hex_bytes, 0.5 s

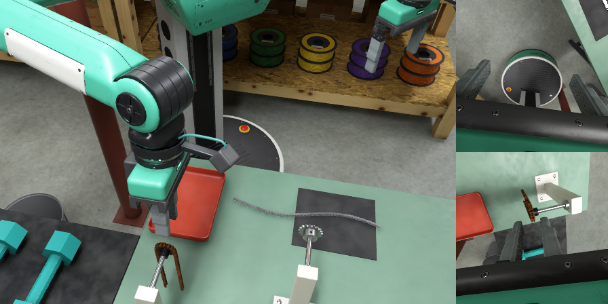R -92 506 329, -3 98 -17, -20 -18 -96, 24. L 329 478 698, 0 100 0, -84 0 -54, 110. Camera 1548, 0 74 67, 100 0 0

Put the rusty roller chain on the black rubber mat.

8067F07E9800800800C937F87ED7F1800800800000
